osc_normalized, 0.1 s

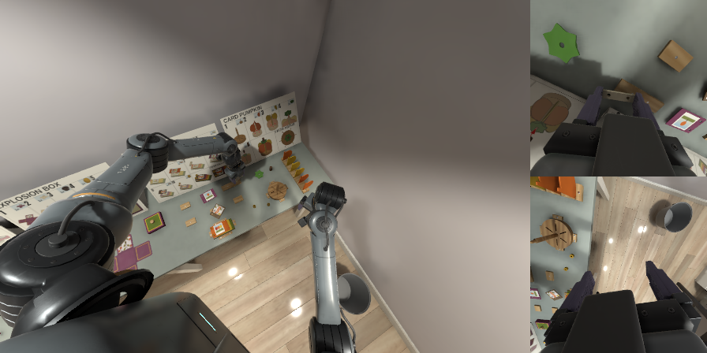R 463 5 226, 0 0 -100, 0 -100 0, 94. L 457 421 40, 0 0 -100, -100 6 0, 55. Base. Camera 209 38 925, 35 27 -90, 62 -79 0

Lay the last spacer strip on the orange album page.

[0.000, 0.000, 0.000, 0.000, 0.000, 0.000, -1.00, -0.037, -0.014, 0.032, -0.001, 0.000, 0.014, 0.06, 0.000, 0.000, 0.000]
